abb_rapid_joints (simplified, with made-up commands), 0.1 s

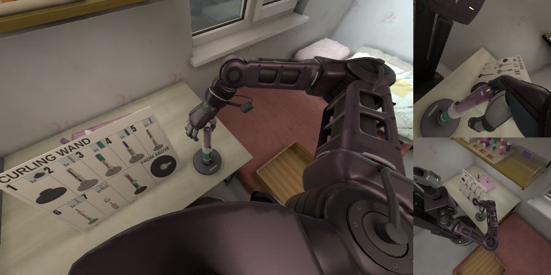R joints 88 49 -89 124 111 -62 -41, 347 -55 979, 0 -3 -100, -34 94 -3, 46, tips 12 10 104, 18 69 105, 3 69 105, -11 69 102, -24 70 92. Torso joints 657. Base. Camera 116 -16 1361, 49 -10 -87, -20 -98 0
MoveAbsJ [87.9,49.3,-89.2,123.6,111.0,-62.4,-41.1], v10, fine, tool0;
g_MoveTo 46.5;
Set_thumb [12.5,9.7,104.4];
Set_index [17.5,68.9,105.3];
Set_middle [3.4,68.7,105.1];
Set_ring [-10.6,68.6,102.2];
Set_little [-23.6,70.2,92.0];
Set_torso [657.1];
Set_base [0.0,0.0,0.0];

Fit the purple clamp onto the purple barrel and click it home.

MoveAbsJ [89.1,47.4,-87.7,117.7,113.3,-64.8,-43.7], v300, fine, tool0;
g_MoveTo 46.9;
Set_thumb [12.6,9.8,104.4];
Set_index [17.5,68.8,105.4];
Set_middle [3.4,68.5,105.3];
Set_ring [-10.6,68.8,102.2];
Set_little [-23.5,70.4,92.0];
